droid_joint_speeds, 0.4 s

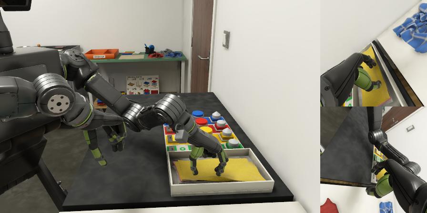R joints 110 30 -106 106 -62 42 135, 429 19 165, 25 7 -96, -26 97 0, 50, tips 15 15 124, 24 79 126, 6 79 125, -10 40 66, -22 39 59. L joints 50 14 -30 83 1 -102 54, 613 211 63, 1 1 -100, -81 -59 -1, 50, tips 15 -14 124, 24 -80 126, 7 -80 125, -10 -40 66, -21 -39 59. Torso joints 394. Base. Camera 809 -310 494, -52 76 -38, 83 56 -2

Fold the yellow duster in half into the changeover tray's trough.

[0.00, 0.00, 0.00, 0.00, 0.00, 0.00, 0.00, 0.48, 0.000, 0.000, 0.000, 0.000, 0.000, 0.000, 0.000, 0.000, 0.000, 0.000, 0.000, 0.000, 0.000, 0.000, 0.000, -0.04, 0.01, -0.02, -0.02, 0.00, 0.06, 0.03, 0.48, 0.000, 0.000, 0.000, 0.000, 0.000, 0.000, 0.000, 0.000, 0.000, 0.000, 0.000, 0.000, 0.000, 0.000, 0.000, 0.000, 0.000, 0.000, 0.000]
